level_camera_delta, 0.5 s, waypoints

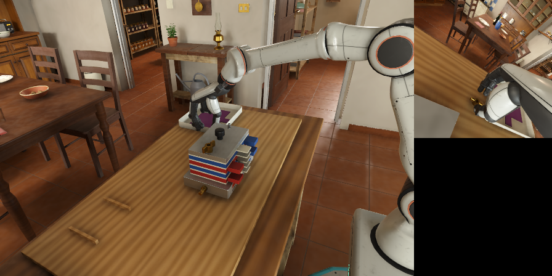R -28 486 885, 0 100 0, -84 0 54, 38, tips 21 37 177, 34 96 178, 8 96 178, -14 57 94, -30 55 84. Base. Camera 566, -3 52 85, 100 5 0

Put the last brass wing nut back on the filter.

R500514505500498501500t500500500i500500500m500500500r500500500l500500499 B500500500
